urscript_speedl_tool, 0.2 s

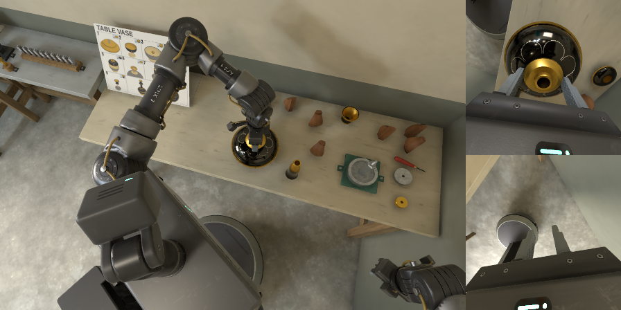R 398 916 -54, 0 100 0, 73 0 -68, 34. L 39 940 420, 0 100 1, 8 -1 100, 75. Base. Camera 1098, -5 93 35, 100 5 0

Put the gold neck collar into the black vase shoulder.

speedl(in_tool([0.000, 0.000, 0.000, 0.00, 0.00, 0.00]), a=5) # right
rq_move(176) # right
speedl(in_tool([0.000, 0.000, 0.000, 0.00, 0.00, 0.00]), a=5) # left
rq_move(23) # left
set_base([0.000, 0.000, 0.00])
